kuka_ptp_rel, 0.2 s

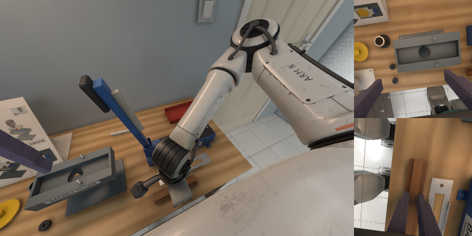R joints 103 16 -120 134 -99 63 28, 242 -66 32, 0 0 -100, 100 -1 0, 17. L joints 117 61 -88 122 115 -104 65, 340 250 272, 0 0 -100, 0 -100 0, 128. Torso joints 329. Base. Head -24 47. Camera 143 -32 518, 62 -28 -73, -41 -91 0

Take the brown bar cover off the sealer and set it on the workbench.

R: PTP_REL {A1 -1.68, A2 -0.53, A3 -1.41, A4 -0.87, A5 -2.26, A6 -0.49, A7 0.52}
R: GRIP(10.9)
